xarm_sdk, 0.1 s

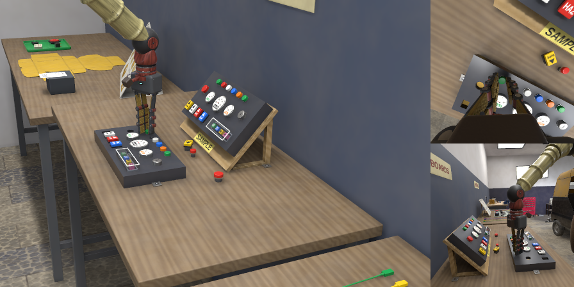R 733 -17 920, 0 0 -100, 19 -98 0, 18. Camera -248 -1361 1545, 64 67 -38, 73 -68 2
arm.set_servo_cartesian([732.6, -17.5, 920.2, -180.0, -0.1, 10.7])
arm.set_gripper_position(117)

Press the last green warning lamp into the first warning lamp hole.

arm.set_servo_cartesian([732.3, -17.1, 920.4, -180.0, 0.0, 10.7])
arm.set_gripper_position(213)
